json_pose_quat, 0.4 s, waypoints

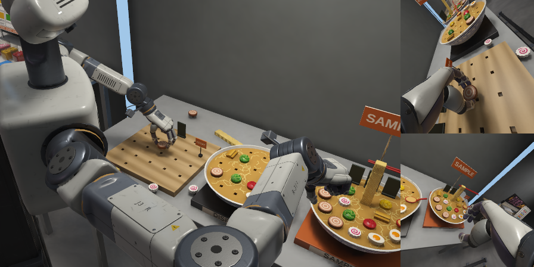R 580 -328 311, 21 2 -98, 97 9 21, 35, tips 15 22 125, 24 71 125, 7 71 125, -10 40 66, -22 39 60. L 416 340 56, 0 1 -100, -74 67 0, 35, tips 15 -22 124, 23 -72 125, 5 -72 125, -10 -41 57, -22 -41 52. Base. Camera 44 -757 888, 36 74 -56, 91 -42 3
{"right": {"position": [0.580, -0.328, 0.311], "rotation": [0.072, 0.670, 0.735, 0.079], "gripper": 0.035, "thumb": [0.015, 0.022, 0.125], "index": [0.024, 0.071, 0.125], "middle": [0.007, 0.071, 0.125], "ring": [-0.010, 0.040, 0.066], "little": [-0.022, 0.039, 0.060]}, "left": {"position": [0.416, 0.340, 0.056], "rotation": [0.001, -0.404, 0.915, 0.002], "gripper": 0.035, "thumb": [0.015, -0.022, 0.124], "index": [0.023, -0.072, 0.125], "middle": [0.005, -0.072, 0.125], "ring": [-0.010, -0.041, 0.057], "little": [-0.022, -0.041, 0.052]}, "base": [0.000, 0.000, 0.000]}

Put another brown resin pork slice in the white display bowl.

{"right": {"thumb": [0.015, 0.021, 0.125], "ring": [-0.010, 0.040, 0.065], "little": [-0.021, 0.039, 0.059]}, "left": {"position": [0.433, 0.270, 0.126], "gripper": 0.020, "thumb": [0.017, -0.045, 0.118], "index": [0.022, -0.060, 0.122], "middle": [0.005, -0.061, 0.122], "ring": [-0.010, -0.043, 0.056], "little": [-0.021, -0.041, 0.051]}}
